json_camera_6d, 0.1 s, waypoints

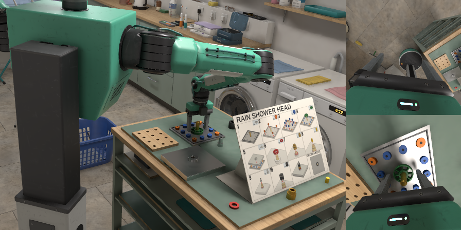R 108 56 1843, -8 91 40, 90 -11 41, 72. L -437 -393 1859, -7 91 41, 96 17 -21, 110. Base. Camera 837, 7 -91 -41
{"right": {"position": [0.108, 0.056, 1.843], "rotation": [-0.420, -0.396, 0.816, 0.904, -0.108, 0.413], "gripper": 0.072}, "left": {"position": [-0.437, -0.393, 1.859], "rotation": [0.266, -0.375, 0.888, 0.961, 0.172, -0.215], "gripper": 0.110}, "base": [0.000, 0.000, 0.000]}

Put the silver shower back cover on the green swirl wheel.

{"right": {"position": [0.110, 0.028, 1.831], "rotation": [-0.420, -0.397, 0.816, 0.904, -0.109, 0.413], "gripper": 0.072}, "left": {"position": [-0.437, -0.393, 1.859], "rotation": [0.266, -0.376, 0.888, 0.961, 0.172, -0.215], "gripper": 0.110}, "base": [0.000, 0.000, 0.000]}
